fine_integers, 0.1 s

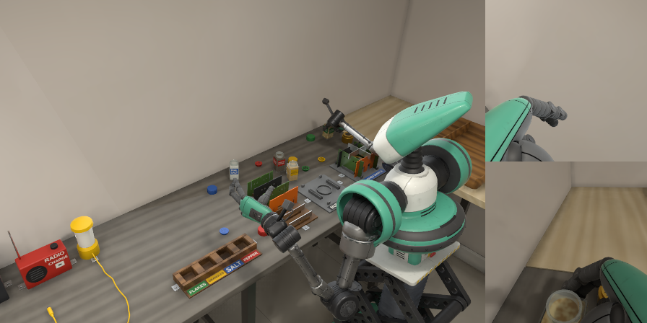R 720 -388 78, 63 -5 -78, -8 -100 0, 38, tips 15 18 124, 23 71 125, 6 71 125, -10 40 63, -21 39 57. L 335 423 320, 76 -65 2, -64 -75 -18, 96, tips 15 12 123, 23 -106 124, 6 -106 125, -10 -40 66, -21 -39 60. Base. Camera -489 1107 1130, 65 -51 -56, -62 -79 0
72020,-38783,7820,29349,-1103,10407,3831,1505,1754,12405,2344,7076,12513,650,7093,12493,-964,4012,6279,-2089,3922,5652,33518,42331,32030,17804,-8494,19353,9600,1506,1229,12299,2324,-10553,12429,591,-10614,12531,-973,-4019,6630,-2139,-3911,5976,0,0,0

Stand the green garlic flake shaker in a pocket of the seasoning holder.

69309,-34184,9473,29892,1220,10451,2331,1796,4623,11694,2181,5493,12123,616,5725,12073,-967,4016,6059,-1989,3922,5452,33467,42339,32036,17802,-8493,19360,9600,1504,1196,12310,2262,-10563,12425,546,-10616,12531,-975,-4043,6628,-2093,-3885,5985,-17,-2,0
